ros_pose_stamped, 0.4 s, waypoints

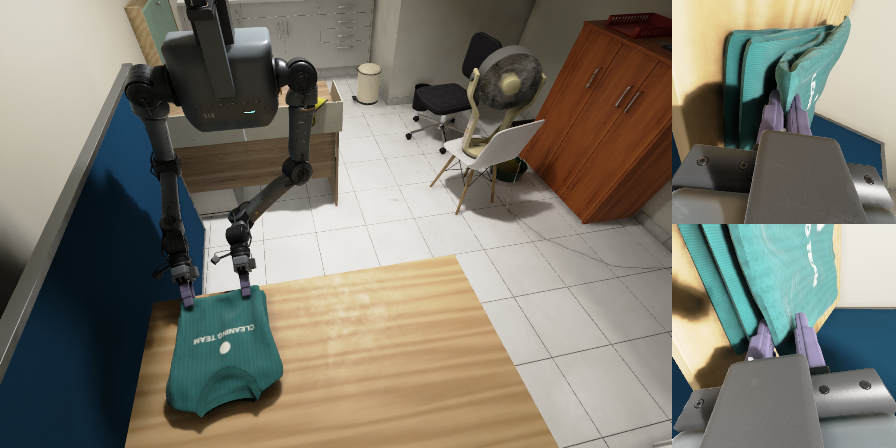R 531 -221 847, 87 17 -46, 47 3 88, 26. L 525 -36 844, 88 5 -47, 47 2 88, 8. Base. Camera 1139 151 1838, -65 13 -75, 19 98 1
right_pose: {position: {x: 0.5315, y: -0.2214, z: 0.8475}, orientation: {x: 0.563, y: 0.644, z: 0.409, w: 0.317}}
right_gripper: {position: 0.0255}
left_pose: {position: {x: 0.5254, y: -0.0363, z: 0.8440}, orientation: {x: 0.589, y: 0.621, z: 0.376, w: 0.354}}
left_gripper: {position: 0.0080}
base: {forward: 0.0000, left: 0.0000, turn_left: 0.000}

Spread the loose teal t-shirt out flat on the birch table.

right_pose: {position: {x: 0.5316, y: -0.2181, z: 0.8471}, orientation: {x: 0.567, y: 0.641, z: 0.406, w: 0.321}}
right_gripper: {position: 0.0261}
left_pose: {position: {x: 0.5252, y: -0.0364, z: 0.8439}, orientation: {x: 0.589, y: 0.621, z: 0.376, w: 0.355}}
left_gripper: {position: 0.0004}
base: {forward: 0.0001, left: 0.0001, turn_left: 0.000}
